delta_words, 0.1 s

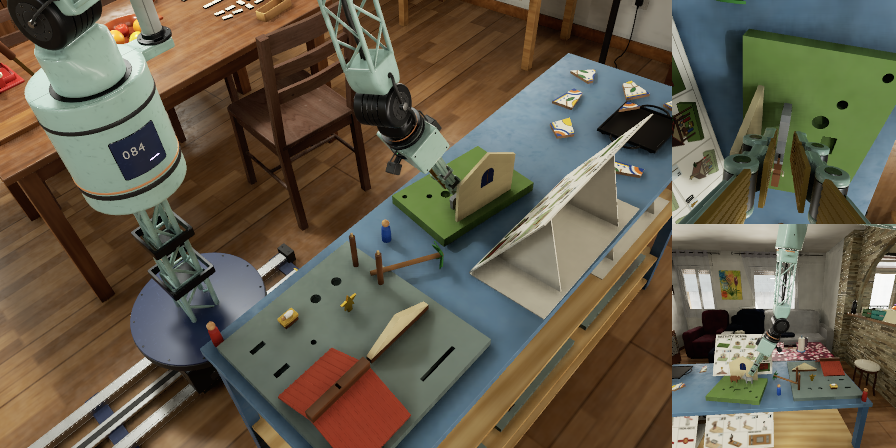R 160 942 1013, 43 87 25, -57 5 82, 17. Camera 1064, -8 72 69, 99 11 0

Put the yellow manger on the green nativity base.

R left 10 up 12 near 6 tipaway 0 open 31
